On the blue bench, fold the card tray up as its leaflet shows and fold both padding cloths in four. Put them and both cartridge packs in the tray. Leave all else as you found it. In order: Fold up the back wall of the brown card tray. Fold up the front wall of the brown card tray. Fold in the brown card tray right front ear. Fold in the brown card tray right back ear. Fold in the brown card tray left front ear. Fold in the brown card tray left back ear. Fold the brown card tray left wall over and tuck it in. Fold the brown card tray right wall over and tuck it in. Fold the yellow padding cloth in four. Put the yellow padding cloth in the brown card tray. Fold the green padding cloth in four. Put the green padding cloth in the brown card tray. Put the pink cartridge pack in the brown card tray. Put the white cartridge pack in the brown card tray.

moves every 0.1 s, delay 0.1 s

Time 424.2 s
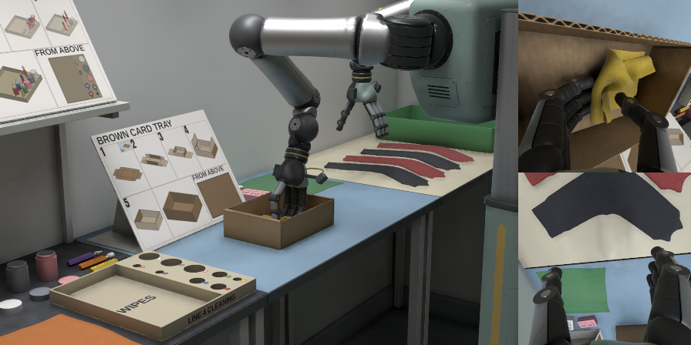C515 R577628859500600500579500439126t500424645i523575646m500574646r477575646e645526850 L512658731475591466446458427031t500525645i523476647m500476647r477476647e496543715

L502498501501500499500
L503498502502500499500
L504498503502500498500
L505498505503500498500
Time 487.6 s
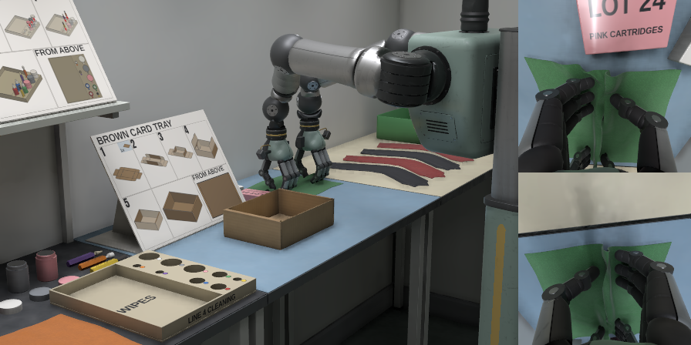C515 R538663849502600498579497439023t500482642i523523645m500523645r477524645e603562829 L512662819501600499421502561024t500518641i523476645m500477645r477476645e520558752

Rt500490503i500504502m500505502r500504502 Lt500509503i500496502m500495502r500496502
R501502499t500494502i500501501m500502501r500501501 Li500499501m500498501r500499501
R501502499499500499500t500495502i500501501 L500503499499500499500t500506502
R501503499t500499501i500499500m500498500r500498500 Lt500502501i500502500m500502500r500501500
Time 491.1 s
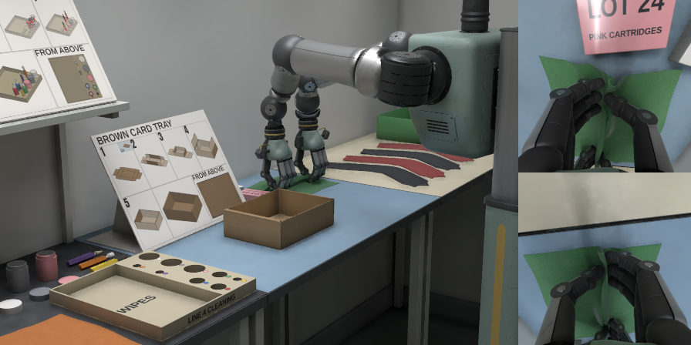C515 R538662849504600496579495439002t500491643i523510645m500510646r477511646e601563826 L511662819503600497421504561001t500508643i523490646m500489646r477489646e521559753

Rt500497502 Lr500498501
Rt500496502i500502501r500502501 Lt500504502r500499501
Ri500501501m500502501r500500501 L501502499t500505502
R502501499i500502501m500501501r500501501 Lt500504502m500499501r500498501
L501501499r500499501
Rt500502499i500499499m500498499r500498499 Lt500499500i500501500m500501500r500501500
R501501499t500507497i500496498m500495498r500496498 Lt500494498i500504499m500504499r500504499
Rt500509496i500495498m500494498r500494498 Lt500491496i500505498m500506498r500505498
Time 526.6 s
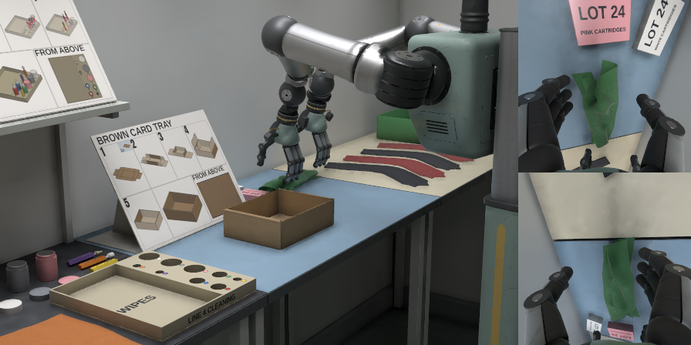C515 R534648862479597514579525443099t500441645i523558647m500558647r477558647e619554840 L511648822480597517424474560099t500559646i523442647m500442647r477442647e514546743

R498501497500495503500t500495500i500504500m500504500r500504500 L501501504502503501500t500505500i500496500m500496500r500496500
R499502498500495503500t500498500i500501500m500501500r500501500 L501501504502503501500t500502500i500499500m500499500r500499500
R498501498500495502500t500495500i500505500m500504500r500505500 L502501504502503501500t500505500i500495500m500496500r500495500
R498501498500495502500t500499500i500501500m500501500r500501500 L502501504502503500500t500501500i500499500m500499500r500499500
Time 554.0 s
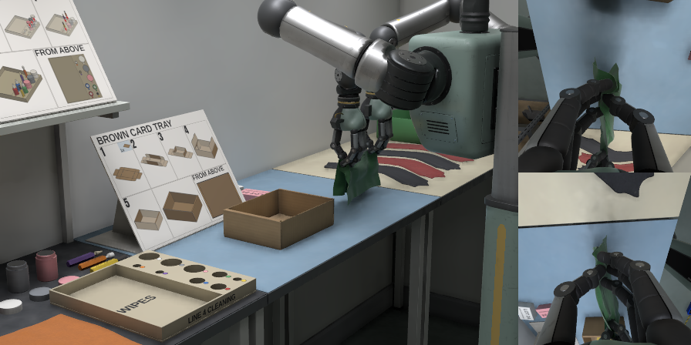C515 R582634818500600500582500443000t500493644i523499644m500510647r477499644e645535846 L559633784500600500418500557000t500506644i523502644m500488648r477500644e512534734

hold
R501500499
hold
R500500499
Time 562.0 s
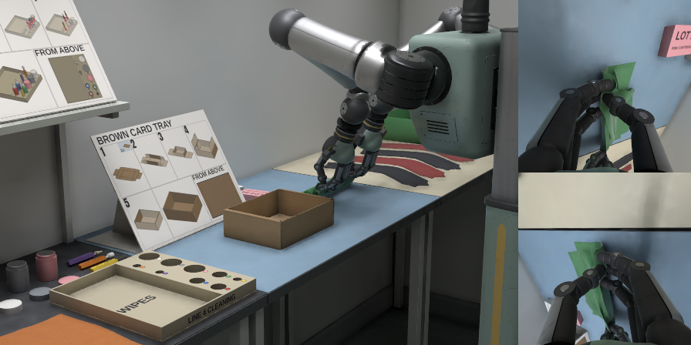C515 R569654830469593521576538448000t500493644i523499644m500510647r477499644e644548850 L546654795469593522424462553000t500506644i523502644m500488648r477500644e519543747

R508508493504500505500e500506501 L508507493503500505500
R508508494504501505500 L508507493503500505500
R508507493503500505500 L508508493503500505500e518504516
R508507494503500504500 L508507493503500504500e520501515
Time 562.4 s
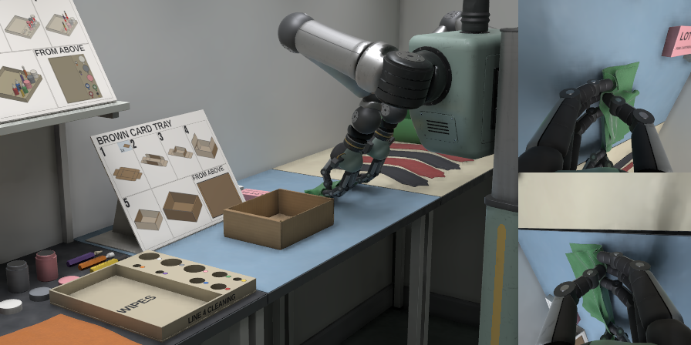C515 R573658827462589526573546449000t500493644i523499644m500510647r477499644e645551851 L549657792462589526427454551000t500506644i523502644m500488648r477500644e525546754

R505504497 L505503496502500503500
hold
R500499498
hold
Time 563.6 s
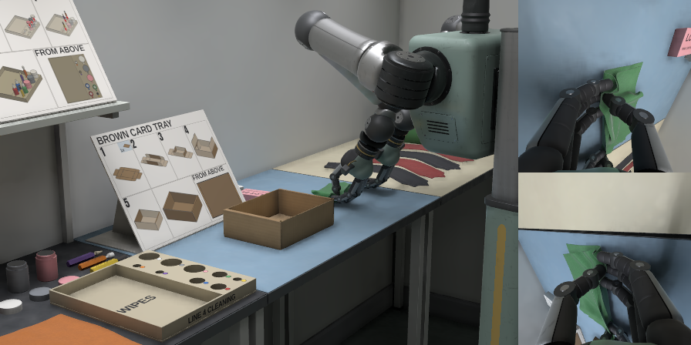C515 R578660823459587528571550451000t500493644i523499644m500510647r477499644e646554852 L555659789459586528429450549000t500506644i523502644m500488648r477500644e535544760

R504499496t500502499i500506502m500495498r500506501 L504500496t500499499i500493502m500507498r500495501
Rt500494501i500512503m500501499r500512502 Lt500506501i500487503m500501499r500490502
R500498499t500497501i500508502m500498499r500508502 L499498499t500504501i500492502m500504499r500494502
R499498500t500493501i500508501m500502499r500508501 Lt500507501i500493501m500501499r500493501
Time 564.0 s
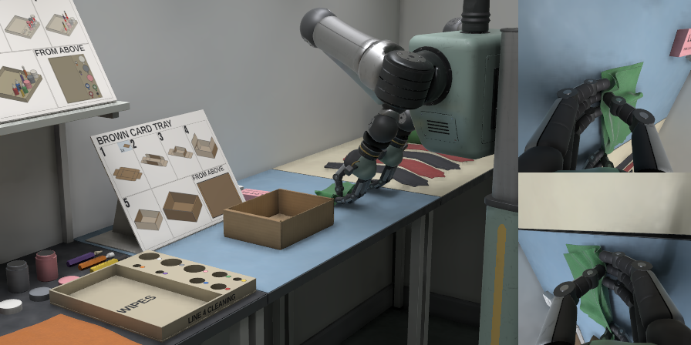C515 R580660822459587528571550451000t500492644i523504645m500510647r477504645e648556852 L556660787459587528429450550001t500507644i523496645m500489648r477495645e538543762

R498498500t500497501i500503501m500501500r500503501 L499498500t500503500i500498500m500501499r500497500
R498498500t500495500i500505500m500505500r500505500 L499498500t500505500i500495500m500496500r500495500
R498498500t500499500i500502500m500502500r500501500 L499498500t500501500i500498500m500498500r500499500
R498498499t500496500i500505500m500504500r500504500 L499498500t500504500i500495500m500495500r500496500
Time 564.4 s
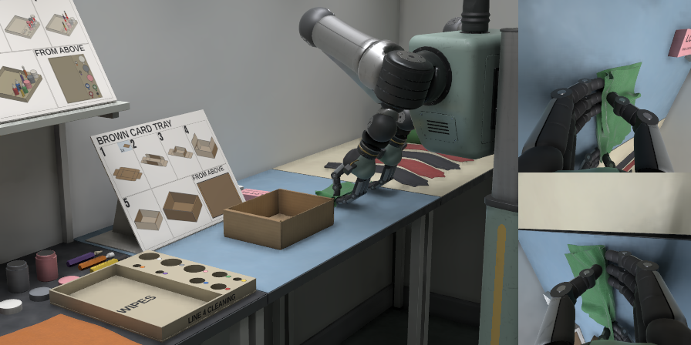C515 R579659823459587528571550450006t500487645i523511647m500511646r477511647e648555852 L556659788459587528429450549005t500512645i523490646m500490646r477489646e537543761

R499498499t500499500i500502500m500501500r500501500 L498498500t500502500i500498500m500498500r500498500
R499498500t500495500i500504500m500504500r500504500 Lt500505500i500495500m500495500r500495500
R498498500t500498500i500501500m500501500r500501500 L498499500t500502500i500499500m500499500r500498500
Rt500495500i500504500m500504500r500504500 L498498500t500504500i500496500m500496500r500496500
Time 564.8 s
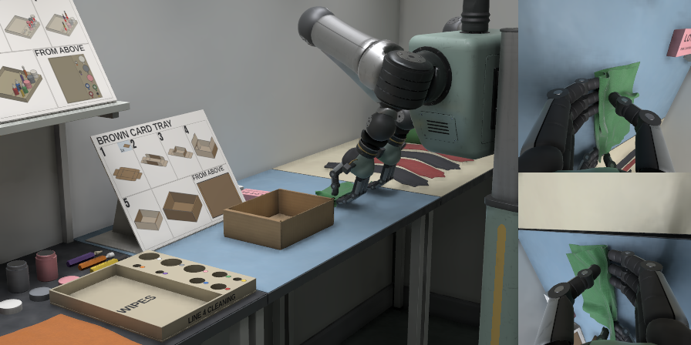C515 R579659823459587528571550451012t500484645i523514647m500514646r477514647e648555852 L555659788459587528429450550012t500516645i523486646m500486647r477486646e537542761

R499498499t500493500i500507500m500507500r500507500 Lt500507500i500494500m500494500r500493500
Rt500493500i500507500m500507500r500507500 Lt500507500i500493500m500493500r500493500
L500499499t500506500
R500499499 Lm500497500r500497500
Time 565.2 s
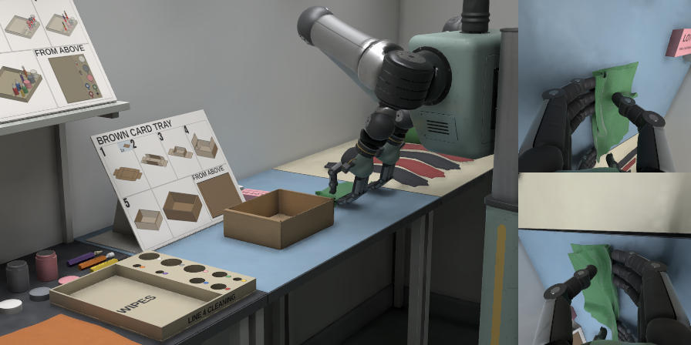C515 R578659824459587528571550451025t500478645i523520647m500520646r477520647e648555852 L554658789459587528429450549023t500521645i523480646m500480647r477480646e536542760

hold
Rm500501500r500501500 Li500499500
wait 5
R500498498
hold
hold
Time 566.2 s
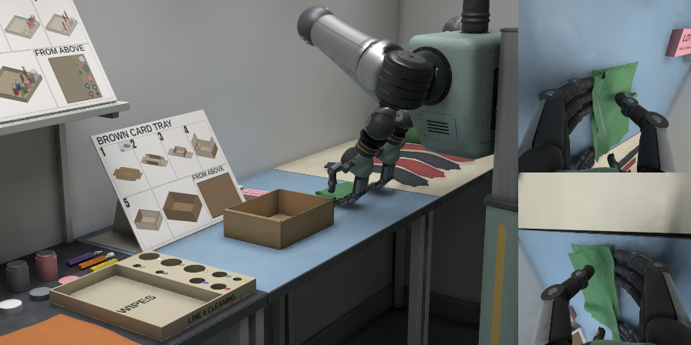C515 R578658824459587528571550450030t500476645i523523647m500523646r477523647e648555852 L554658789459587528429450549030t500525645i523477646m500477647r477477646e536542760

hold
R503498497 L503498497
R506496495 L506496495
R506495494 L507495494
R505494495499500499500 L505494495499500498500
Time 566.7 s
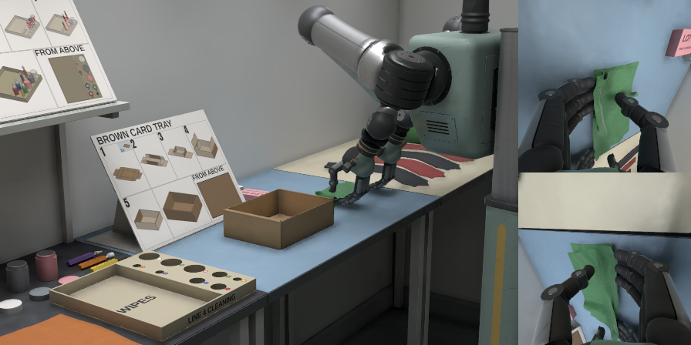C515 R579658823459587528571550451030t500476645i523523647m500523646r477523647e648554852 L556658788459587528429450549030t500525645i523477646m500477647r477477646e537541761

R502490498496500494500 L501490497496500494500
R497485501493500489500 L498486499493500489500
R494482501491500487500 L496484501491500486500
R495482501491500486500 L495483502490500486500
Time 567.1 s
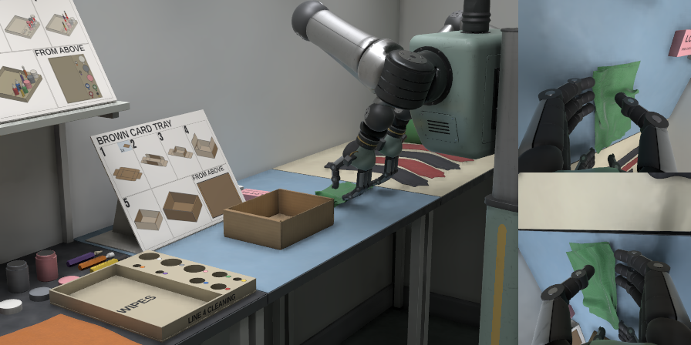C515 R580654822467591523575540448030t500476645i523523647m500523646r477523647e648549852 L557653787466591523425459552030t500525645i523477646m500477647r477477646e530538754

R496482502491500486500 L496482502490500486500
R497483502491500487500e491484494 L497483502491500487500
R498490500494500492500 L498490501495500492500
R499496499
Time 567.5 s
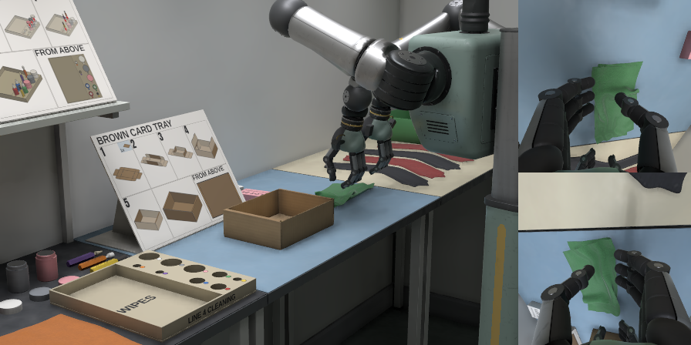C515 R579646823486599510581517444030t500476645i523523647m500523646r477523647e645542849 L555646788486599509419484557030t500525645i523477646m500477647r477477646e518534742

R501499499
hold
hold
hold
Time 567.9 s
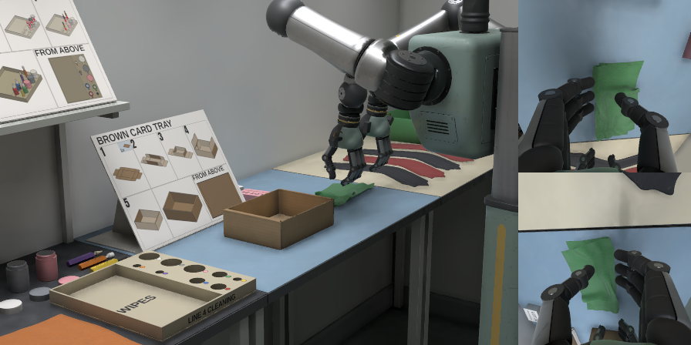C515 R579646823489599508582514444030t500476645i523523647m500523646r477523647e645541849 L555646788489599508419486557030t500525645i523477646m500477647r477477646e517534741

hold
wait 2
R490502503500500501500 L492503504501500500500
R480505507499499502500 L485506509502500500500
R476507509 L482507511502500499500e494506496
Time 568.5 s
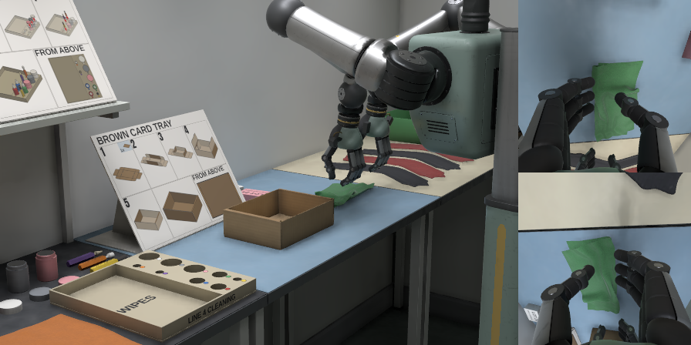C515 R577646824488599508582514444030t500476645i523523647m500523646r477523647e644542849 L554646789488599509419485557030t500525645i523477646m500477647r477477646e517535741

R476507509499498501500 L482507511503500499500e494505495
R477506509499498502500 L483507511503500499500
R478505509499498503500 L484506511503500499500
R478506508 L483506511
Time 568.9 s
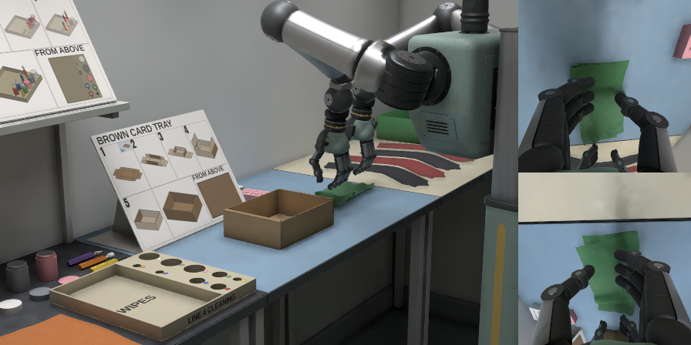C515 R566650828486599505583515446030t500476645i523523647m500523646r477523647e638545848 L545650795490599512419485556030t500525645i523477646m500477647r477477646e514537738

R477506509499499502500 L483507511502500500500
R477506508498498502500 L484507510503500500500
R477506509499498502500 L486507509503500500500
R481506507500499502500 L491506506
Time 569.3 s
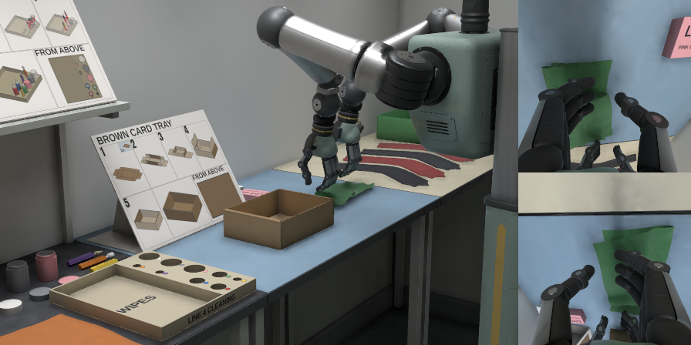C515 R556653832483598503583516447030t500476645i523523647m500523646r477523647e633549847 L538653800490598515419483555030t500525645i523477646m500477647r477477646e511541737

R485506506499499502500 L496507503501500500500
R491507503 L499507501
R497509501 L500508499
R499509500 L501507499
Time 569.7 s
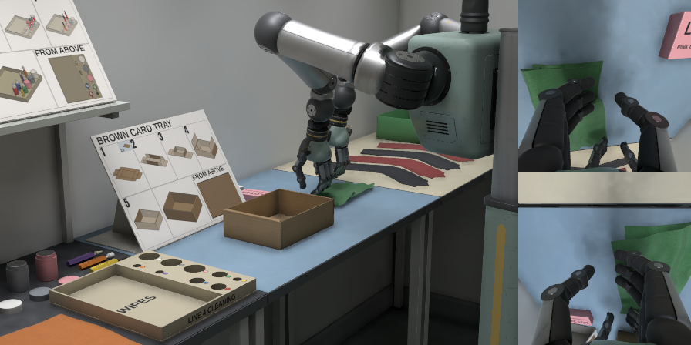C515 R548656835481598501584517449030t500476645i523523647m500523646r477523647e629552846 L535656802490598517418482555030t500525645i523477646m500477647r477477646e510544737

R500507500 L501505499
R501505499 L500503499
R501504499 L500503499
R501503499 L501503499
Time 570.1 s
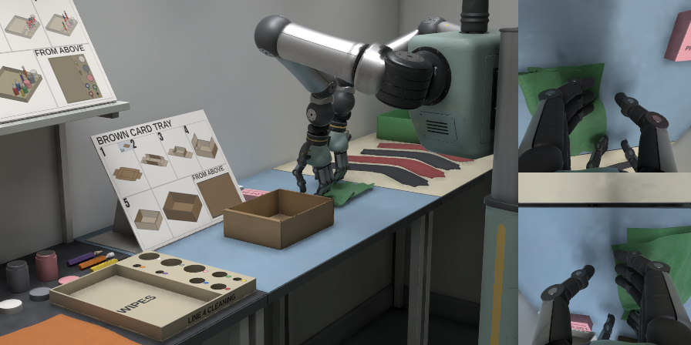C515 R548660835481598501584517449030t500476645i523523647m500523646r477523647e628554846 L535659802490598517418482555030t500525645i523477646m500477647r477477646e510546738

R501503499 L501502499
Re496499498 L500502499i500499501
hold
Ri500502501
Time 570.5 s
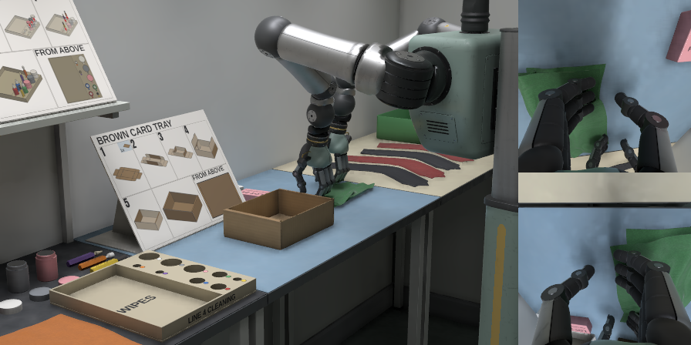C515 R548661835481598501584517449030t500476645i523522646m500523646r477523647e627555845 L535660802490598517418482555029t500525645i523478646m500477646r477477646e510546738

hold
Li500498502
R501500501i500503501 Li500497502
R503500503
R504501504
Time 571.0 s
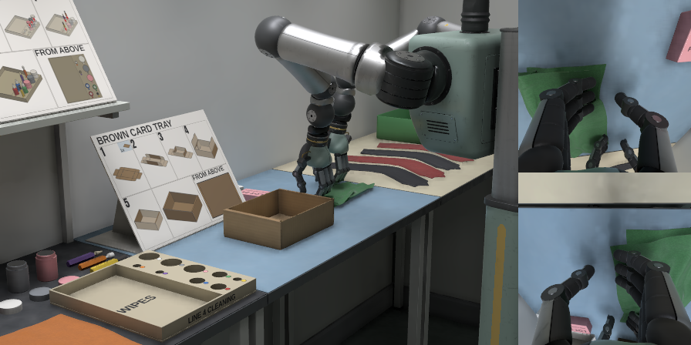C515 R548661836481598501584517449030t500476645i523522646m500523646r477523647e627554845 L535660802490598517418483555029t500525645i523479646m500477646r477477646e510546738

R504501504i500503501 Li500496502
R504500503i500504502
R504500503
R504501504 Li500495502
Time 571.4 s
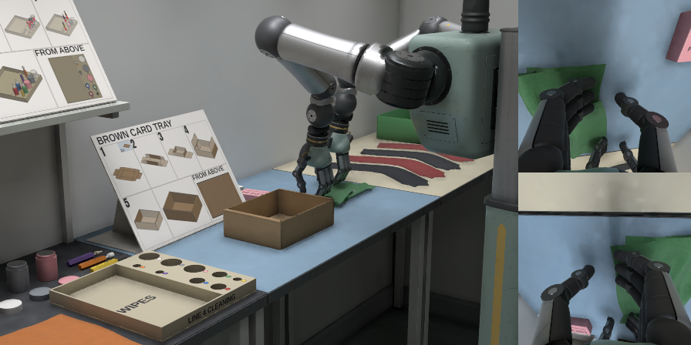C515 R550661837481598501584517448030t500476645i523522646m500523646r477523647e629554846 L535660802490598517418483555029t500525645i523478646m500477646r477477646e510546738

R504501504i500504501
R504501504
R505501504
R505501504i500504501 Li500495502
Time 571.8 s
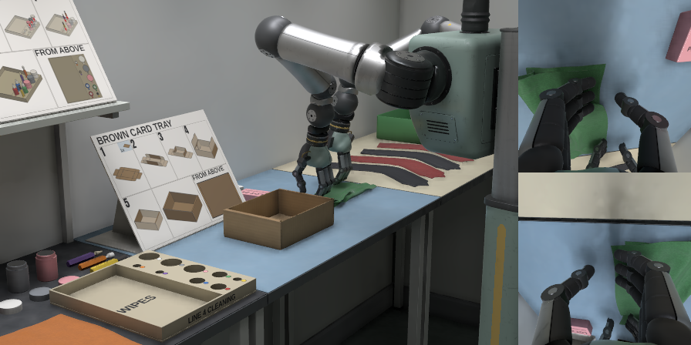C515 R551661839481598501584517449030t500476645i523523647m500523646r477523647e630554847 L535660802490598517418483555029t500525645i523478646m500477646r477477646e510546738

R504501503 Li500494502
R503501502
hold
Ri500504501
